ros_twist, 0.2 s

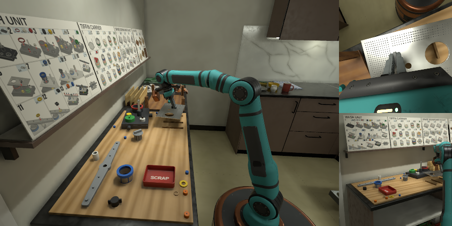R 553 -497 112, -37 8 -92, 20 98 0, 8. Camera 574 646 579, 1 -91 -42, -100 -2 2

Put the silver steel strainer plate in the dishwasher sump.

twist: {linear: {x: 0.066, y: 0.032, z: 0.110}, angular: {x: -0.02, y: -0.03, z: -1.24}}
gripper: {position: 0.000}
